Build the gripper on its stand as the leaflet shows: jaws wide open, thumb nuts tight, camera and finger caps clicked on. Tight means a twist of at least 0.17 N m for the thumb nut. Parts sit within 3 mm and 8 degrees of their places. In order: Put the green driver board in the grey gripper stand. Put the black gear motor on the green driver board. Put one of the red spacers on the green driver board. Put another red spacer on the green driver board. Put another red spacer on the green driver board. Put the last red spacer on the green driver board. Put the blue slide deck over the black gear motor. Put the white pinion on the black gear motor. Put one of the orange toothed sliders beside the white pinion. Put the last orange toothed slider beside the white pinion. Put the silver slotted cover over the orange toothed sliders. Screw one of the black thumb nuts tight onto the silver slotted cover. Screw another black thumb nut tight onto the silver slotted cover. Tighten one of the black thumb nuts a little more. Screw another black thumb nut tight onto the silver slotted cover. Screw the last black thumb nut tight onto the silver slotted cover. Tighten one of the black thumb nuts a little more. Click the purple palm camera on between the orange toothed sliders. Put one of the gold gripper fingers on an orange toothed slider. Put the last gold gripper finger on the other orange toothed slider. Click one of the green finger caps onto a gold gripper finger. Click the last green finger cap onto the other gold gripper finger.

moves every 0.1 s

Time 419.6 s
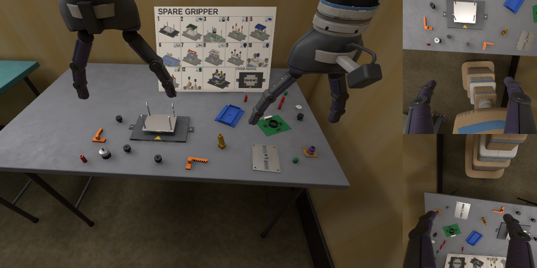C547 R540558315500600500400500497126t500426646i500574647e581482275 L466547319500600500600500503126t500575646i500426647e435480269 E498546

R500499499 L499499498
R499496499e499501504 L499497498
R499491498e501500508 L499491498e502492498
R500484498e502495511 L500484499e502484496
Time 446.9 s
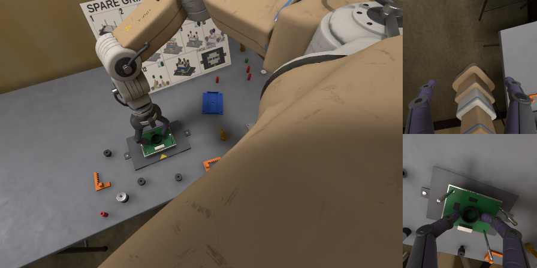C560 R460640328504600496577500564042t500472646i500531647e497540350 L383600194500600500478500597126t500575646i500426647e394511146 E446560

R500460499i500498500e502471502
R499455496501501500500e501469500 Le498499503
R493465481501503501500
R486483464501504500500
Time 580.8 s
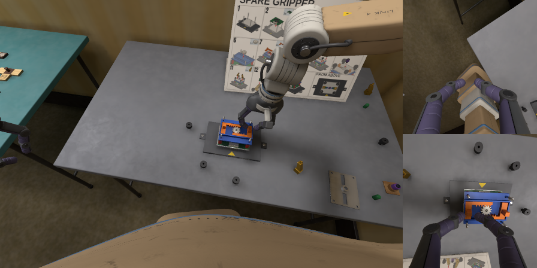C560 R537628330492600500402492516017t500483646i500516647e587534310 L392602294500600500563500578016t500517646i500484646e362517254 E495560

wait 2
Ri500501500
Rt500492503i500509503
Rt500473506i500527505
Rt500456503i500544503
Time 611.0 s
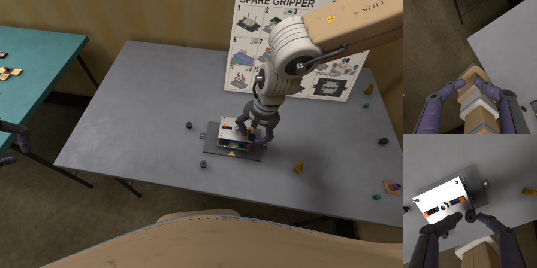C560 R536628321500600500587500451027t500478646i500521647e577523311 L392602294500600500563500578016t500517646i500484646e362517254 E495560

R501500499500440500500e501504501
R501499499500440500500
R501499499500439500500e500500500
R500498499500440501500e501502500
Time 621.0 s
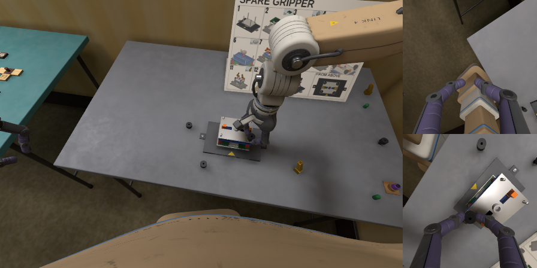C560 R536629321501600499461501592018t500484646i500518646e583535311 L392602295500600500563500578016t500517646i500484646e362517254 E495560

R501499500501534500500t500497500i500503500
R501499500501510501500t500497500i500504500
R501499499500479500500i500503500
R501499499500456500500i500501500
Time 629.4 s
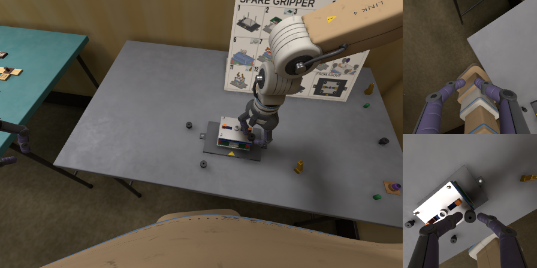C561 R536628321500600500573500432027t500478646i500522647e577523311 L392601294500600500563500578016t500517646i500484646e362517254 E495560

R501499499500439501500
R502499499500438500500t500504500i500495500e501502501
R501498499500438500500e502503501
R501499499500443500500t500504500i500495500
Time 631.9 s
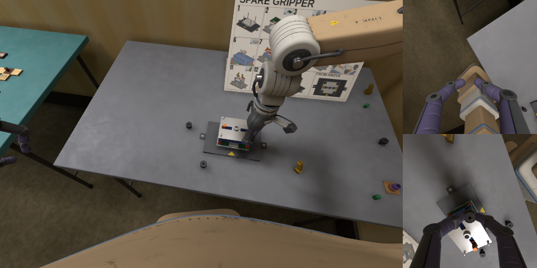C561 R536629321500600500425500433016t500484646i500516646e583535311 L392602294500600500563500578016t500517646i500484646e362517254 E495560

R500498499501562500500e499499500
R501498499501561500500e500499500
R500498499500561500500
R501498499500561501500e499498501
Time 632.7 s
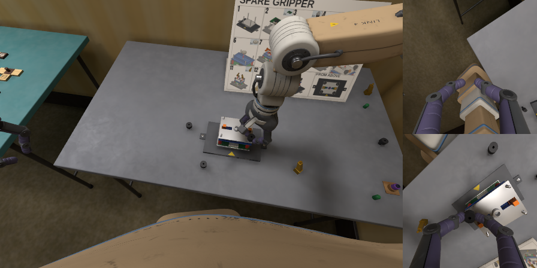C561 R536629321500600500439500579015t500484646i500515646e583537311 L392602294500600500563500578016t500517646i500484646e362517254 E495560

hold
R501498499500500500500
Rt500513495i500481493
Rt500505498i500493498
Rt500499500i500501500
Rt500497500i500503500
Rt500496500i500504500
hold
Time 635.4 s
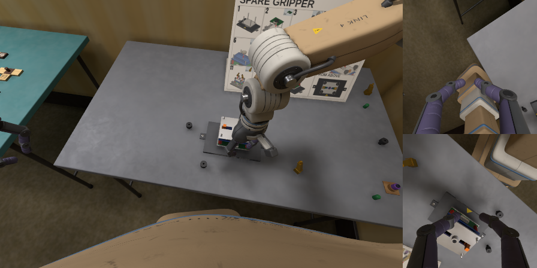C560 R527627309500600500413500451036t500474646i500526647e573529312 L392602295500600500563500578016t500517646i500484646e363517254 E495560

R490506489500463500500
R489506490500463500500
R488506492500463500500
R488506493500463501500e483500499
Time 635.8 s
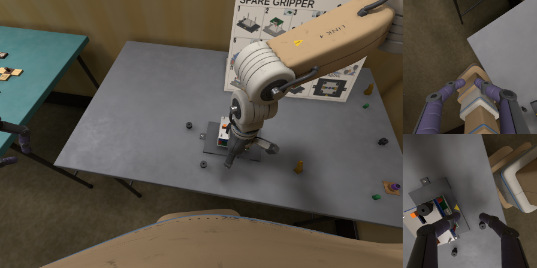C560 R522630305500600500450500413036t500474646i500526647e566531313 L392602295500600500563500578016t500517646i500484646e363517254 E495560

R487505494500462501500e483499499
R487505496500463500500e482500499
R486506497500462500500e480500498
R487506498500463500500
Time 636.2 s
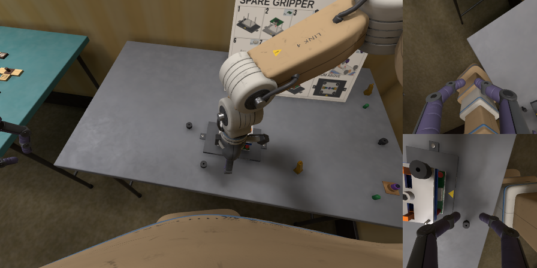C560 R516633304500600500501500400036t500474646i500526647e559530312 L392602295500600500563500578016t500517646i500484646e363517254 E495560

R486505499500462501500
R486505500500462500500
R486505501500462500500
R486505502500462500500
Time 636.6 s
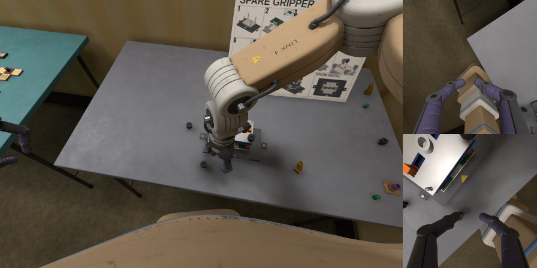C560 R510636305501600499553499415036t500474646i500526647e551530311 L392602295500600500563500578016t500517646i500484646e363517254 E495560

R486504502500463501500
R487504502501462501500
R487505502501463501500e488508497
R486506502500462501500e492516498
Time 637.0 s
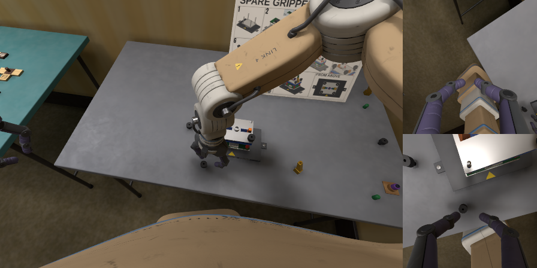C560 R504639306500600500589500455036t500474646i500526647e545532309 L393603295500600500563500578016t500517646i500484646e363517254 E495560

R488507502500464500500e492519498
R491510501500471500500e492517497
R493510501501479501500e495516498
R497506500501489501500e498511499
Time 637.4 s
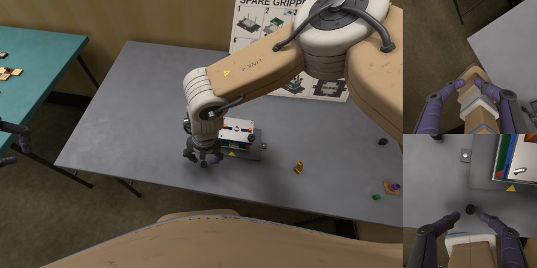C560 R500642307500600500600500491036t500474646i500526647e543538308 L393602295500600500563500578016t500517646i500484646e363517254 E495560

R500502499
hold
R501499499500500500500
hold
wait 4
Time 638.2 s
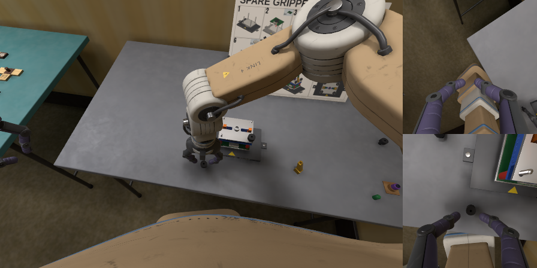C560 R499643307500600500600500493036t500474646i500526647e542539308 L393602295500600500563500578016t500517646i500484646e363517254 E495560

R502505499
R502511499e501514499
R501513499e500517498
R501512500e501515498
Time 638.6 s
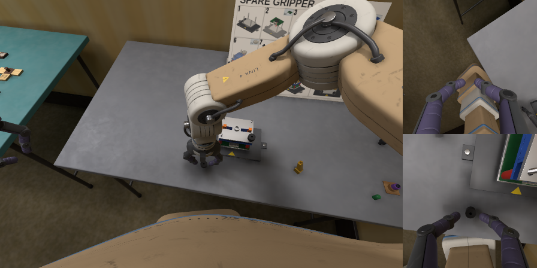C560 R500647307500600500600500492036t500474646i500526647e543544308 L393602295500600500563500578016t500517646i500484646e363517254 E495560

R501508500e500512498
R502506499e501510499
R501502499e501506499
Re499503499
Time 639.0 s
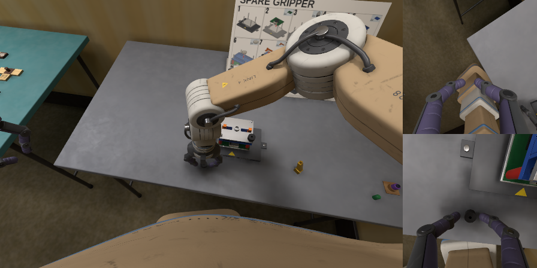C560 R500650307500600500600500493036t500474646i500526647e543548307 L392602295500600500563500578016t500517646i500484646e363517254 E495560

hold
Rt500505500i500494500
hold
Rt500505500i500494500
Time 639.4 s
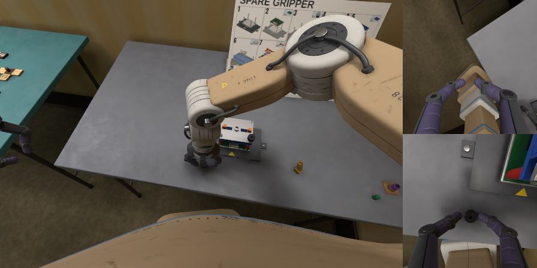C560 R500650307500600500600500492028t500477646i500522647e543548307 L393602295500600500563500578016t500517646i500484646e363517254 E495560

Rt500505500i500494500
Rt500505500i500494500
Rt500505500i500494500
Rt500503499i500495498
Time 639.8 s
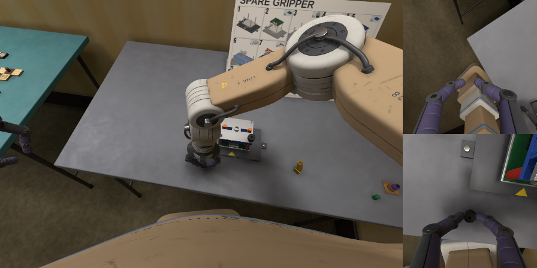C560 R500650307500600500600500492019t500482646i500517648e543548307 L393602295500600500563500578016t500517646i500484646e363517254 E495560

Rt500509497i500485494
Rt500515494i500477489
Rt500517492i500475488
Rt500518492i500474488
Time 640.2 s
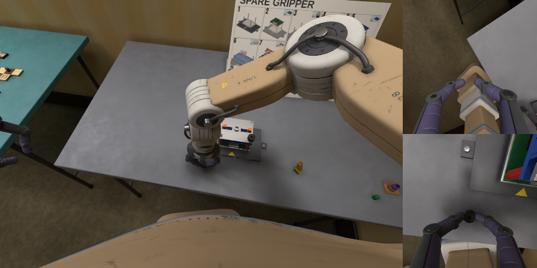C560 R500650307500600500600500492016t500483646i500515646e543548307 L393602295500600500563500578016t500517646i500484646e363517254 E495560

hold
hold
R502485500500498500500
R503470502500495500500
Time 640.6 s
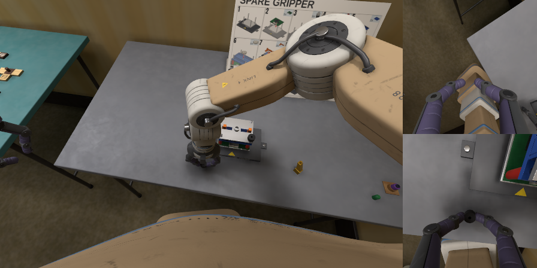C560 R500648307500600500600500494016t500484646i500516646e544547307 L393602295500600500563500578016t500517646i500484646e363517254 E495560

R507459510500492500500
R511454519500489500500
R515455527500488500500
R518459533499487500500
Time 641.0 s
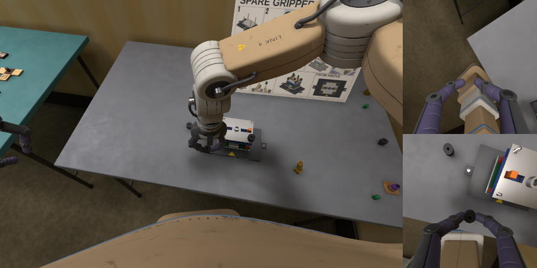C560 R504631314500600501600500508016t500484646i500516646e550533310 L393602295500600500563500578016t500517646i500484646e363517254 E495560

R521466539499487500500
R522474543500488500500
R523485544500488500500
R522496541500489500500
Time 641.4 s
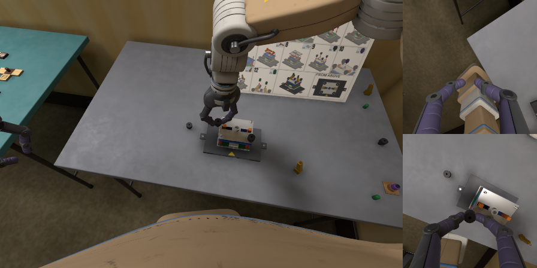C560 R512620332500600500597500525015t500484646i500516646e556524311 L392602295500600500563500578016t500517646i500484646e363517254 E495560

R517504531501492500500
R511507519501495499500
R506505508
hold
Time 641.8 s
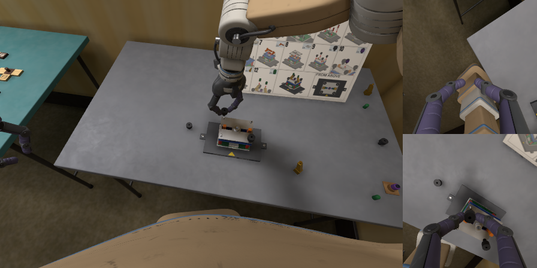C561 R517623341500600500594500533015t500484646i500516646e555526311 L392602294500600500563500578016t500517646i500484646e363517254 E495560

hold
hold
hold
R501499499
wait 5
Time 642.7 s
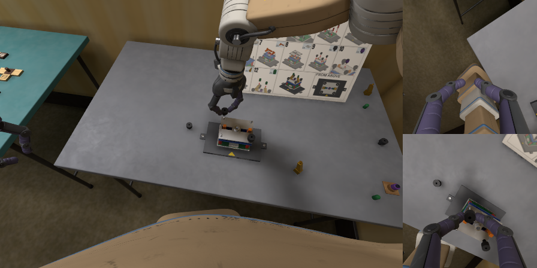C561 R517623341501600500594499533015t500484646i500516646e555526311 L392602294500600500563500578016t500517646i500484646e363517254 E495560

R502504498500500501500
R503507498
R502506498
R501501499
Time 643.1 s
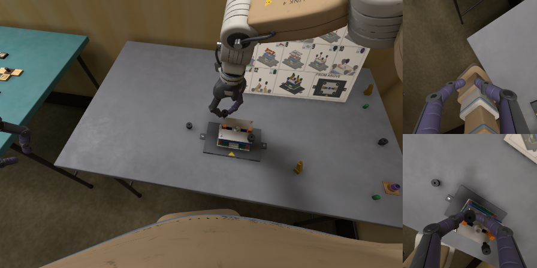C561 R517625341500600500594500533015t500484646i500516646e555528311 L392602294500600500563500578016t500517646i500484646e363517254 E495560

hold
hold
R501500499
R501502499
R501504498
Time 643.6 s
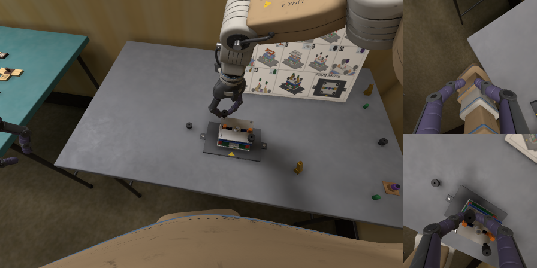C561 R517626341500600500594500533015t500484646i500516646e555528311 L392602294500600500563500578016t500517646i500484646e363517254 E495560

R502505498
R502505499
R501504499
R501503499
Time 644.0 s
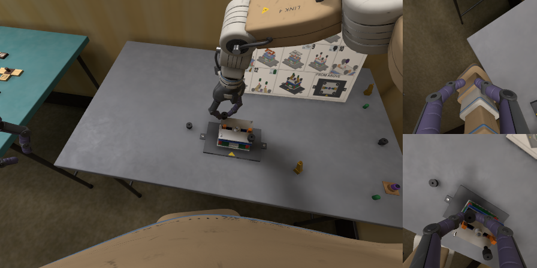C561 R517629341500600500594500533016t500484646i500516646e555530311 L392602294500600500563500578016t500517646i500484646e363517254 E495560

hold
R501499499
hold
hold
R501499498
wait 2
R501499499500504500500
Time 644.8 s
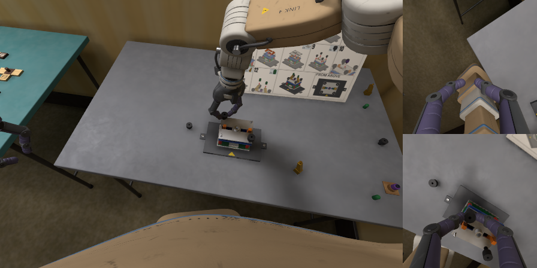C561 R517629341500600500594500533015t500484646i500516646e555530311 L392602294500600500563500578016t500517646i500484646e363517254 E495560

R500499499500524500500
R499499499500546500500
R499500499500559500500
R500500499500561500500
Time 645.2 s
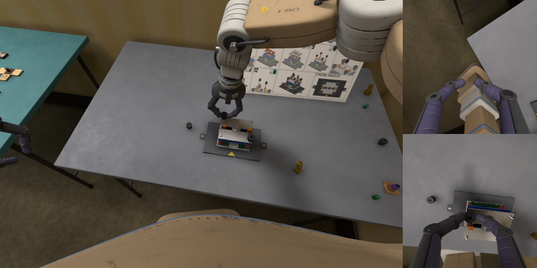C560 R517629342500600500598500480015t500484645i500516647e555534311 L392602294500600500563500578016t500517646i500484646e362517254 E495560

R500499499500562501500
R500500499500563501500
R500500499500562500500e498506498
R500499498500561500500e497500499
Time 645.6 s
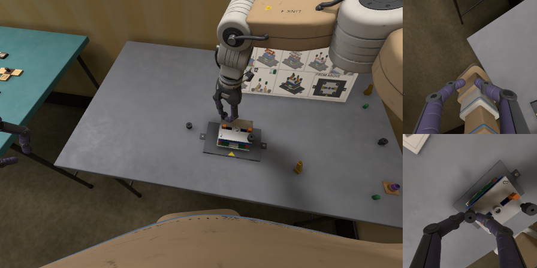C560 R517629342500600500546500411015t500484645i500516647e556538312 L392602294500600500563500578016t500517646i500484646e362517254 E495560

R500499498500561500500e497500499
R500500498500561500500e496500499
R500500498500562500500e495498499
R500499498500563500500
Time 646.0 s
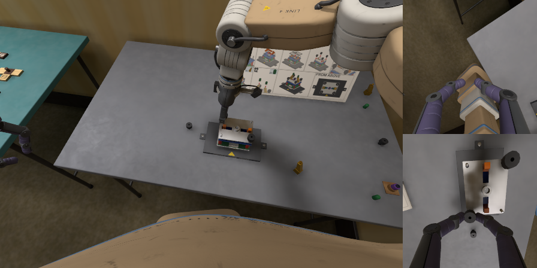C561 R517629342500600500462500407015t500484645i500516647e556537312 L392602294500600500563500578016t500517646i500484646e362517254 E495560

R500500498500562500500e497504498
R500500498500561501500e498501500
R500500498500562501500e498499500
R500500498500562500500e496500498
